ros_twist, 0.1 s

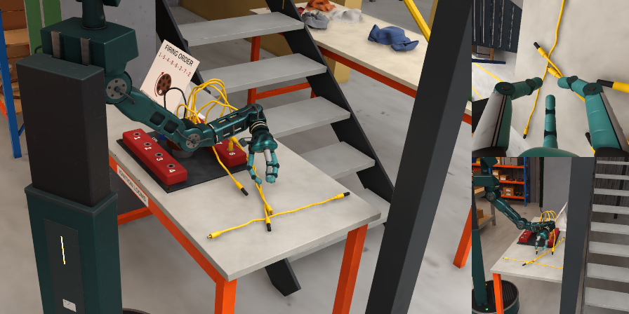R 363 -399 955, -48 -38 -79, 62 49 -62, 30, tips 0 -24 152, 20 12 153, -20 12 153. Base. Camera -1161 -924 1952, 80 34 -50, 42 -91 6

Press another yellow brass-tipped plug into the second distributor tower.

twist: {linear: {x: -0.015, y: -0.015, z: -0.033}, angular: {x: 0.05, y: 0.01, z: 0.04}}
gripper: {position: 0.030}
thumb: {thumb_x: 0.000, thumb_y: 0.000, thumb_z: 0.000}
index: {index_x: 0.000, index_y: 0.000, index_z: 0.000}
middle: {middle_x: 0.000, middle_y: 0.000, middle_z: 0.000}
cmd_vel: {linear: {x: 0.000, y: 0.000}, angular: {z: 0.00}}
